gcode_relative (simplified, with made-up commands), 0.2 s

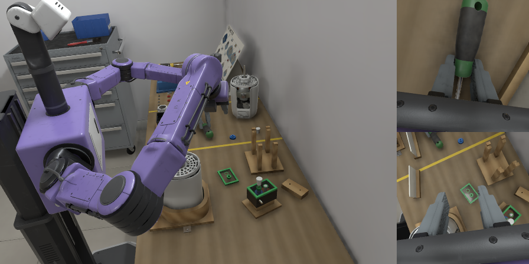R 496 -130 321, 29 52 -80, 90 -44 4, 45. L 553 253 25, -1 -34 -94, -100 2 0, 26. Base. Camera 268 -883 763, 18 82 -55, 96 -27 -9

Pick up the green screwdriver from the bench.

T1 G91 G1 X-10.4 Y32.6 Z5.8 A0.1 B-7.1 C12.6 S55.9
T2 G91 G1 X-9.1 Y-18.7 Z32.5 A-4.8 B2.3 C-2.2 S16.5
